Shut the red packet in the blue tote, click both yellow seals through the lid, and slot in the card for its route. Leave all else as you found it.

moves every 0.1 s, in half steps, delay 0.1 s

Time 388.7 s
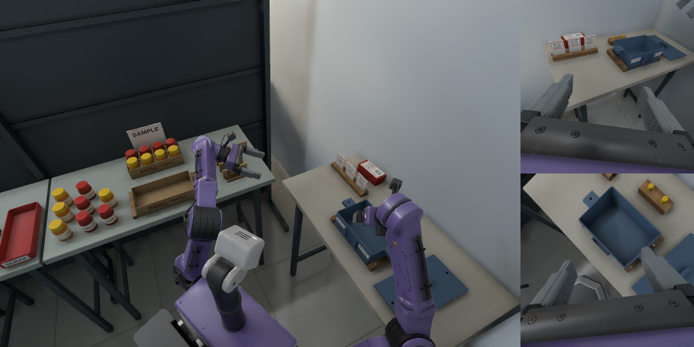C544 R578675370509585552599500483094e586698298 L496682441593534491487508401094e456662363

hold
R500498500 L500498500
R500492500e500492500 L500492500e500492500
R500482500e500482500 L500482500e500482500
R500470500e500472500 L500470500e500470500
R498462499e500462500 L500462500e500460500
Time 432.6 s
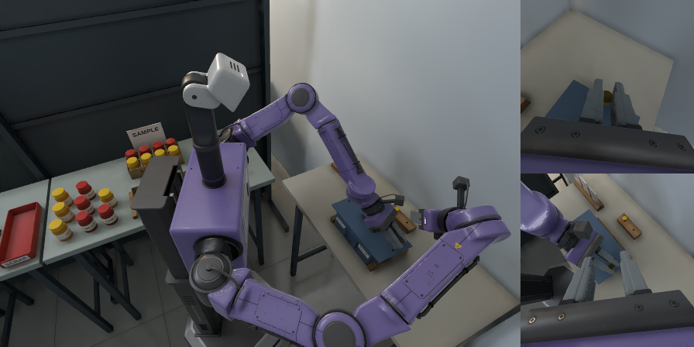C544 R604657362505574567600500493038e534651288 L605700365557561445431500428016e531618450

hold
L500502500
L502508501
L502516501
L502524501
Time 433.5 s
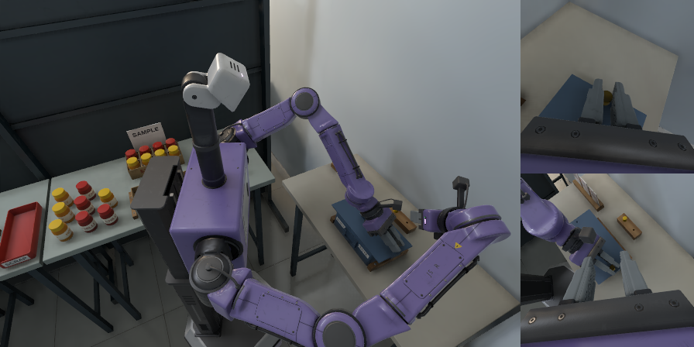C544 R604657362505574567600500493038e534651288 L605706365557561444430500429016e534623451

L502526501
L499524502
L499526502
hold
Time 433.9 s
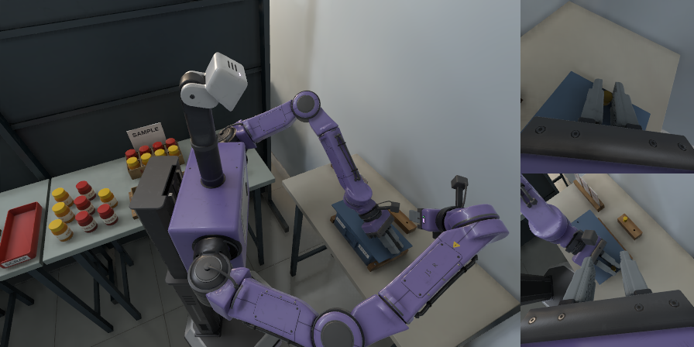C544 R603657362505574567600499493038e534651288 L605708365558559444430500428016e536628454

L500526500504500505500
L499522502
L499508502
L499496502
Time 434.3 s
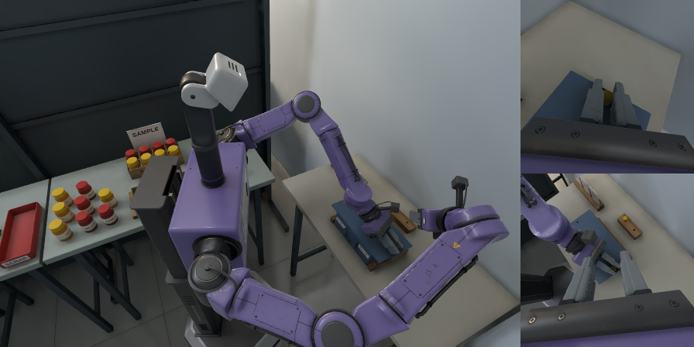C544 R603657362505574567600500493038e534651288 L605708365558559444430500428016e536628454

L499492502
hold
hold
hold
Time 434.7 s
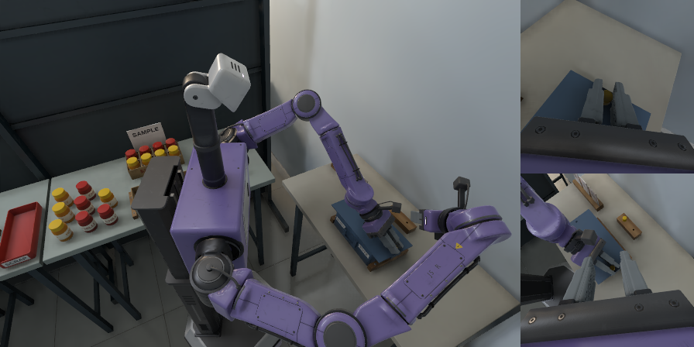C544 R604657362505574567600500493038e534651288 L605708366557561445430500428016e535625452

hold
hold
L500498500501500498520
hold
hold
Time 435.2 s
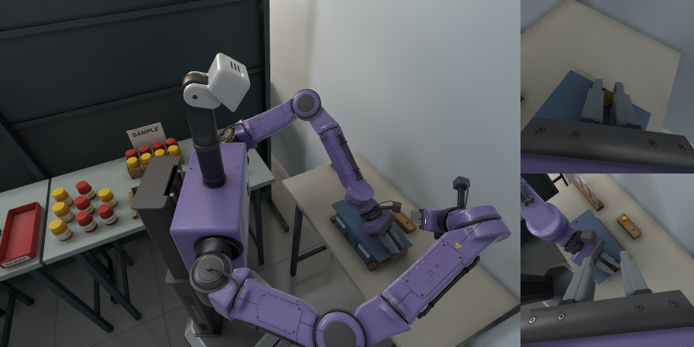C544 R604657362505574567600500493038e534651288 L605708366557561445430500428024e535625452

hold
L500500500
L500492500
L501480503
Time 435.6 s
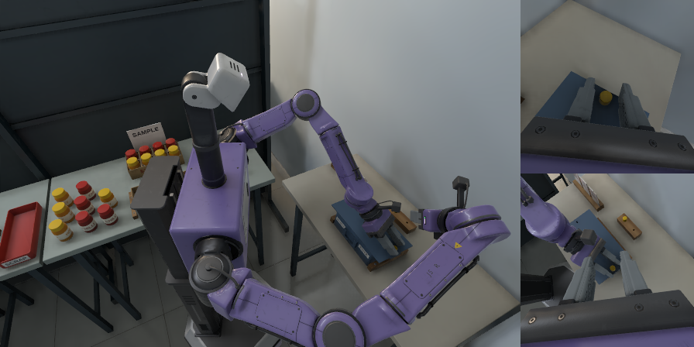C544 R604657362505574567600500493038e534651288 L605707366557561445430501428036e535625452

L504468512500498500500
L511462527500496500500
L524466551499490502500
L535476575501486503500
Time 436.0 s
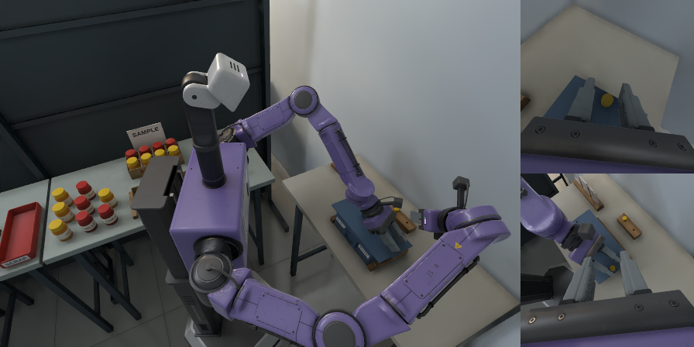C544 R604657362505574567600500493038e534651288 L606703367558561445431501428036e533621452

L546492597502484501500
L550508609502482501500
L553522616500480500500
L553532616502480501500
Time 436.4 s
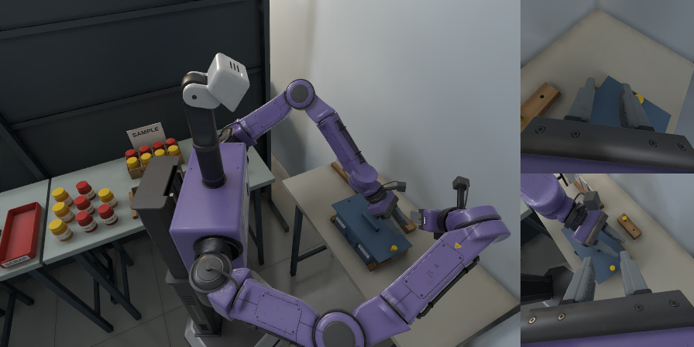C544 R604657362505574567600500493038e534651288 L613700382562562451437500422036e530618457

L553540616502480501500
L551544612502482501500
L545546603500482500500
L540542588500484500500
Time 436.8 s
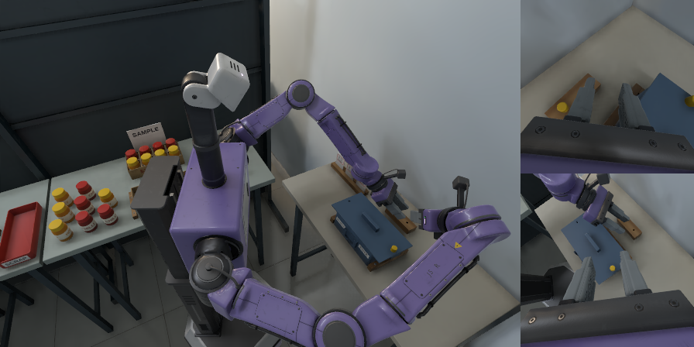C544 R604657362505574567600500493038e534651288 L623707403566562459447500415036e531624465

L530534567500488500500
L523522546502492501500
L511512524
hold
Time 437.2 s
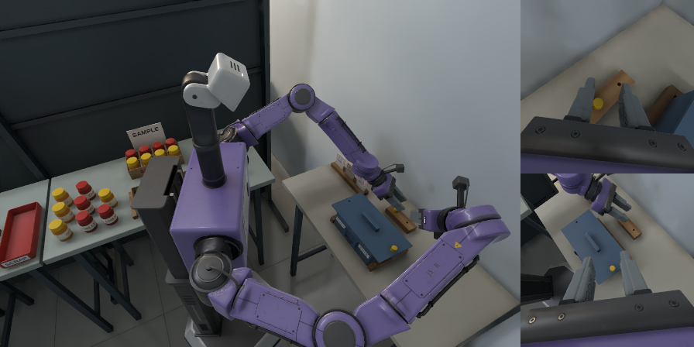C544 R604657362505574567600500493038e534651288 L629713417569563464454500411036e532630470

hold
hold
L500508500
L500518500
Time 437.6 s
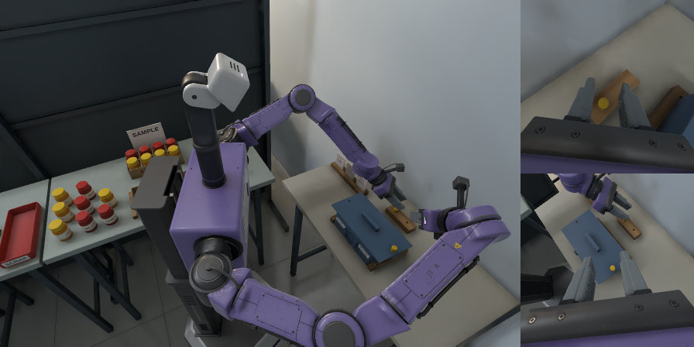C544 R604657362505574567600500493038e534651288 L629714417569563465455500411036e532630470

L499534502498498499500
L499542502
L499542502
L500532500
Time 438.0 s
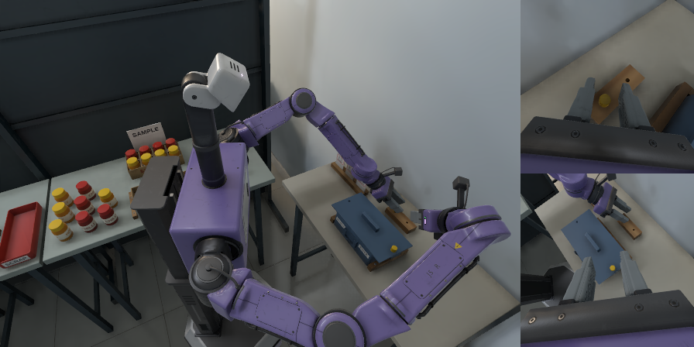C544 R604657362505574567600500493038e534651288 L629720417570562465455500411036e533635472

L500518500
L498508499
hold
hold
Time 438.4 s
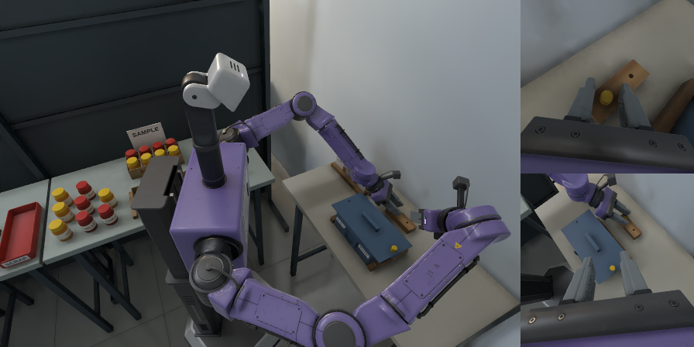C544 R604657362505574567600500493038e534651288 L629723417570562465455500411036e534639474

hold
L500500500500500500464
hold
hold
hold
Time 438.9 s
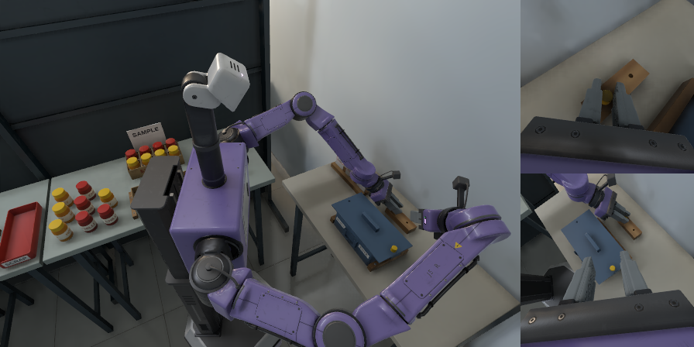C544 R604657362505574567600500493038e534651288 L629723417570562465455500411016e534640474

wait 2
L500494500
L500486500
L500474500
L498464499
